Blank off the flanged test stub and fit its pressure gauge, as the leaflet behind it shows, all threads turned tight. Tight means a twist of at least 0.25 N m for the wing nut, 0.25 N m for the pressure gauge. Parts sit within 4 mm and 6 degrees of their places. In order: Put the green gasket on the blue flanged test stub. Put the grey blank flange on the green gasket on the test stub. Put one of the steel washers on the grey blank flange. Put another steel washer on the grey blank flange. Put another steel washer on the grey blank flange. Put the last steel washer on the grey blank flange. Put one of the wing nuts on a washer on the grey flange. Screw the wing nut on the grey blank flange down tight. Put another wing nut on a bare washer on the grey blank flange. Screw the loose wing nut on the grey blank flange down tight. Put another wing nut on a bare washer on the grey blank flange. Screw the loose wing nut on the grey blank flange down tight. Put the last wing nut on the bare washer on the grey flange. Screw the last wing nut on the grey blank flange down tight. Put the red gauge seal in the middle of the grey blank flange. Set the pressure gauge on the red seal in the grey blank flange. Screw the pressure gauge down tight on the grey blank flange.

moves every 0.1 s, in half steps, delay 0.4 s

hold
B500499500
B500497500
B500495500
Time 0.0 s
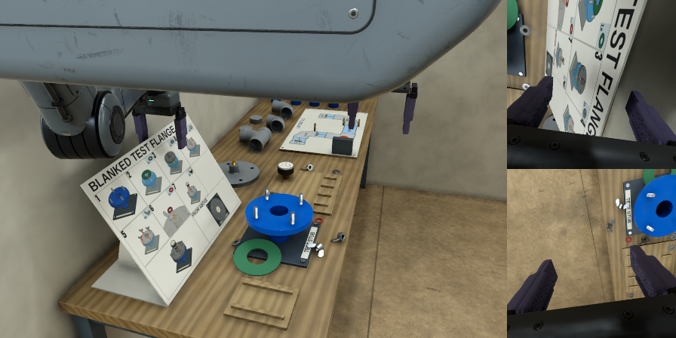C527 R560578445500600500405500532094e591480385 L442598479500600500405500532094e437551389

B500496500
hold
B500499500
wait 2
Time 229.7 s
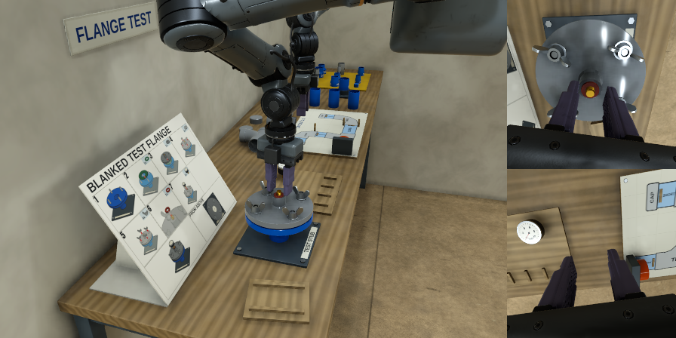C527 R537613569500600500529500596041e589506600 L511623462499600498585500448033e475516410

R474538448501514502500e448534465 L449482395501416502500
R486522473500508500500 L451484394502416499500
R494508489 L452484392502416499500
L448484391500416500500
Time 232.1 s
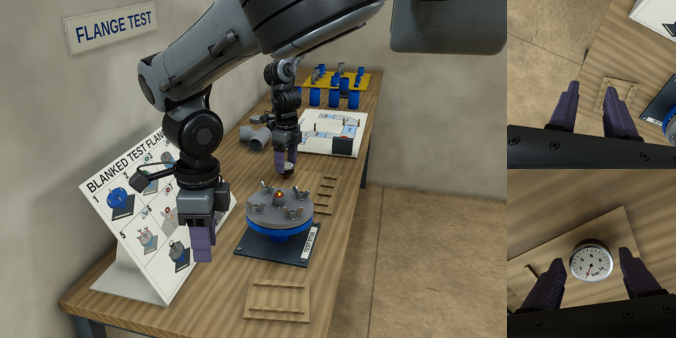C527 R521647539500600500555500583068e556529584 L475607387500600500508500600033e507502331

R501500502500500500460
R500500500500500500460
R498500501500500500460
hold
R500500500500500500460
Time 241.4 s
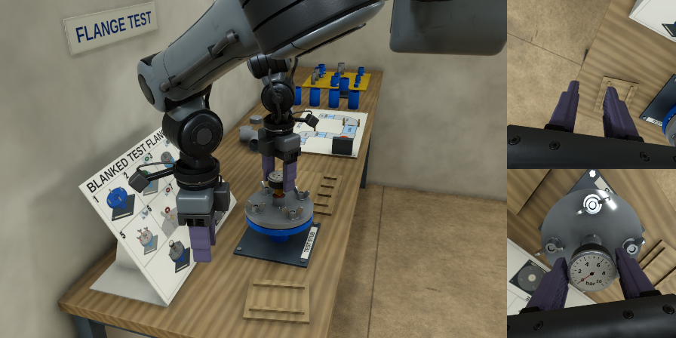C527 R511618462500600500569500428060e516520529 L475607387500600500508500600033e507502331

R500500500500386500500
R500500500500386500500e497484492
R501500502500388500500e500500500
R500500500500388500500e500498500
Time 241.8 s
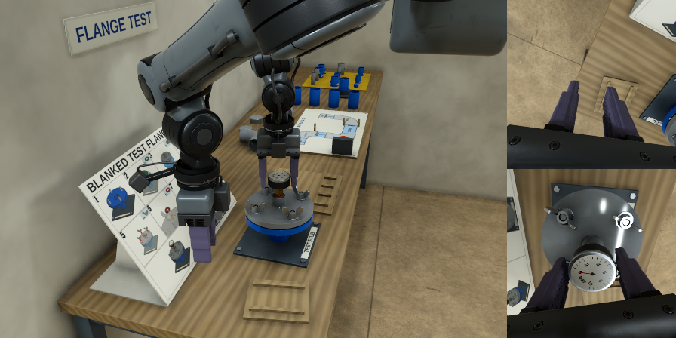C527 R511618462500600500600500504060e514512526 L475607387500600500508500600033e507502331

R500500500500388500500e501502502
R500500500498388501500e500500500
R500500500500388500500e500500500
R500500500500386500500e500500500
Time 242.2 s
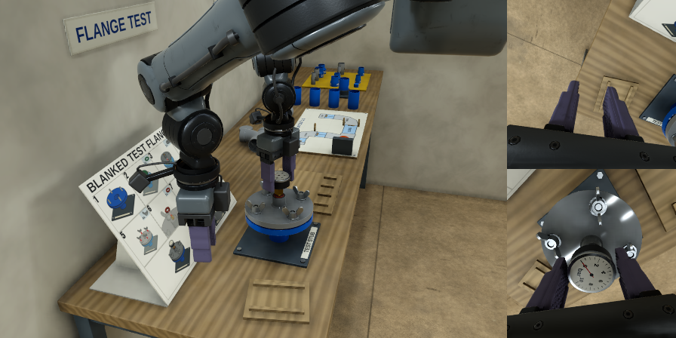C527 R511618462500600500570500571060e513508523 L475607387500600500508500600033e507502331

R499500498498386501500e499496498
R500500500500388500500e500500500
R500498500500388500500e500502500
R500500500500388500500e500500500
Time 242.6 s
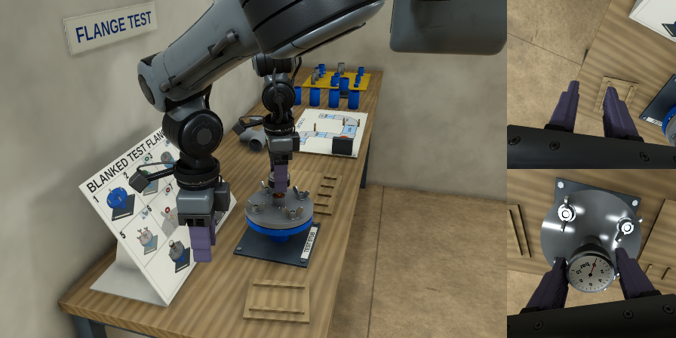C527 R511618462500600500493500600060e513507523 L475607387500600500508500600033e507502331

R499500503498388501500e501506502
R500500500498388501500e500500500
R500500500500386500500e500500500
R500500500500386500500e500500500
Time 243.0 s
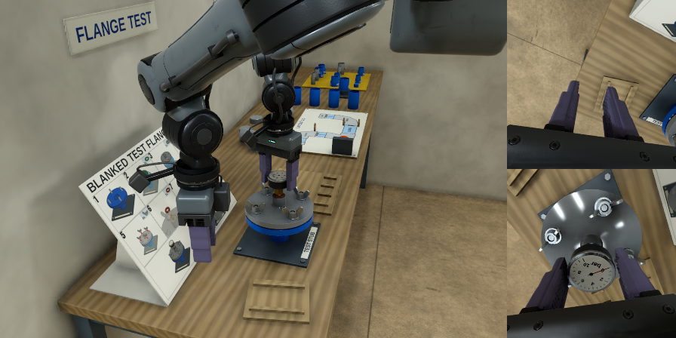C527 R511618462501600500420501560060e513507523 L475607387500600500508500600033e507502331

R500500500500388500500e499494498
R500500500500396500460
R499500498500434500460
R500500500500476500460
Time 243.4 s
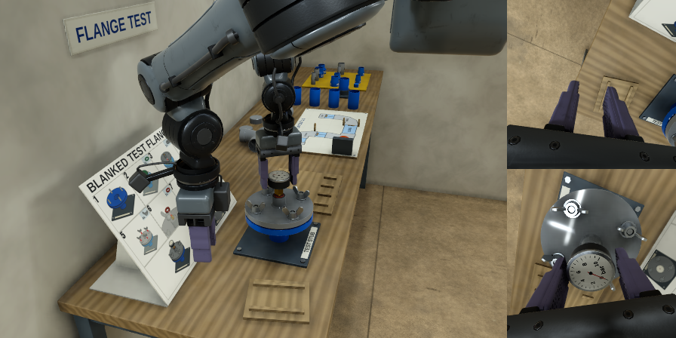C527 R511618462500600500405500469060e513507523 L475607387500600500508500600033e507502331

hold
hold
R500500500500502500490
R500500500500502500490
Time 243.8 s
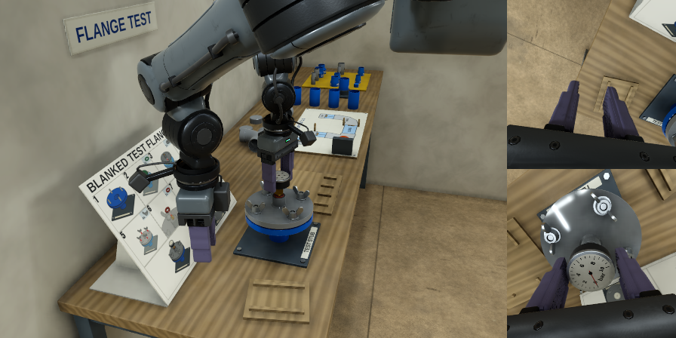C527 R510618462500600500440500420060e513504521 L475607387500600500508500600033e507502331

R500500500500500500490
hold
hold
hold
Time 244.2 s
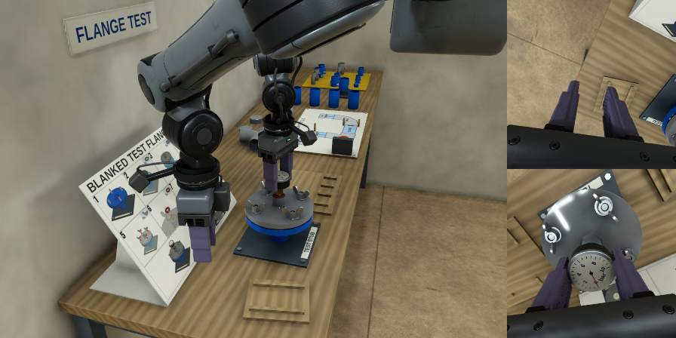C527 R511618462500600500440500420052e513504521 L475607387500600500508500600033e507502331

hold
R500500500500548500500
R500500500500594500500
R500500500500610500500
R500500500500612500500
R500500500500614500500
R498500501500612500500
R497500499500612500500
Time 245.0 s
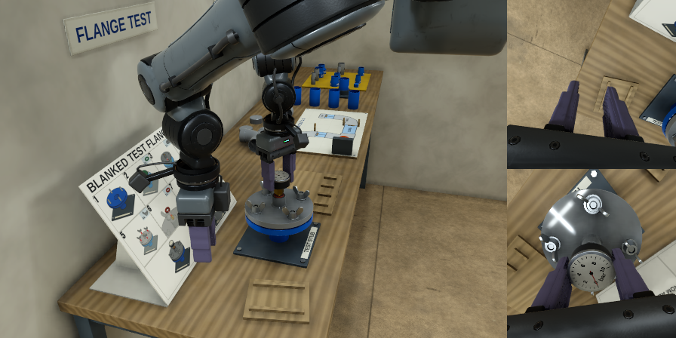C527 R511618462500600500416500445052e513508524 L475607387500600500508500600033e507502331

R497500499500612500500e508526510
R497500499500612500500e502506506
R498500501500612500500e501504504
R498500501500612500500e501502502
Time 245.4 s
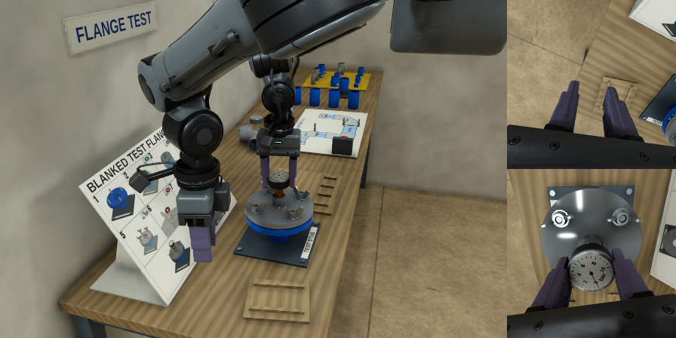C527 R511618462500600500404500526052e515516528 L476607387500600500508500600033e507502331

R498500501500612500500e499498498
R496500501500614500500e500500500
R496500501500614500500e500498500
R496500501500612500500e501502502
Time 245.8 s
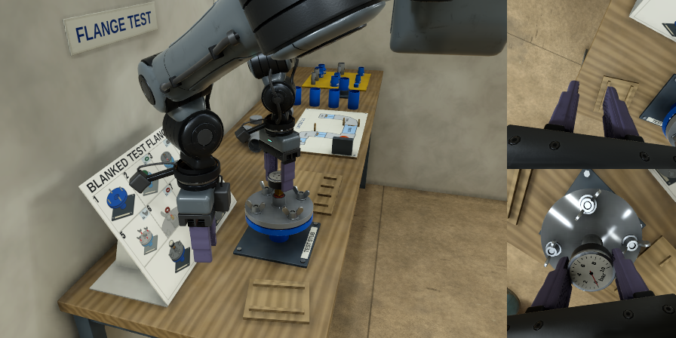C527 R511618462500600500456500590052e516520529 L476607387500600500508500600033e507502331

R496500501500612500500e498494501
R496500501500612500500e501502502
R497500503500612500500e501500502
R499500503500614500500e501500502
